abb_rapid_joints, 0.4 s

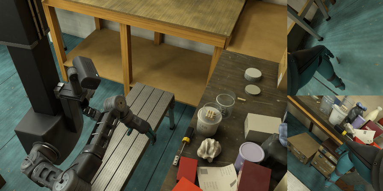R joints 122 27 -84 110 -93 95 -97, 438 -8 844, 0 0 -100, 100 0 0, 96, tips 15 -12 123, 21 106 124, 4 106 125, -13 107 122. L joints -49 19 17 68 -1 -4 38, -10 560 70, -22 7 -97, -82 -55 14, 67, tips 15 10 124, 15 -101 125, 6 -44 74, -10 -40 67. Torso joints 13. Base. Camera 640 -724 1832, -18 69 -70, 97 25 0
T_ROB_R: MoveAbsJ [122.1,26.7,-83.6,110.3,-92.7,95.4,-96.8], vmax, fine, tool0;
T_ROB_R: g_MoveTo 96.0;
T_ROB_R: Set_thumb [14.9,-12.0,123.1];
T_ROB_R: Set_index [21.1,105.7,124.2];
T_ROB_R: Set_middle [3.9,106.3,125.3];
T_ROB_R: Set_ring [-12.6,106.7,121.6];
T_ROB_L: MoveAbsJ [-48.8,19.3,16.5,68.1,-1.4,-4.2,38.2], vmax, fine, tool0;
T_ROB_L: g_MoveTo 67.4;
T_ROB_L: Set_thumb [15.0,9.9,123.6];
T_ROB_L: Set_index [15.0,-101.4,124.7];
T_ROB_L: Set_middle [5.8,-43.7,74.4];
T_ROB_L: Set_ring [-10.0,-40.2,66.7];
Set_torso [13.4];
Set_base [0.0,0.0,0.0];

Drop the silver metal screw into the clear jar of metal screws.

T_ROB_R: MoveAbsJ [122.1,26.7,-83.6,110.2,-92.6,95.4,-96.9], vmax, fine, tool0;
T_ROB_L: MoveAbsJ [-42.2,8.9,28.9,68.8,-5.8,-12.5,42.9], vmax, fine, tool0;
T_ROB_L: g_MoveTo 36.5;
T_ROB_L: Set_thumb [15.2,-10.0,114.4];
T_ROB_L: Set_index [16.1,-76.7,107.3];
T_ROB_L: Set_middle [5.7,-43.7,73.9];
T_ROB_L: Set_ring [-10.2,-40.3,65.8];
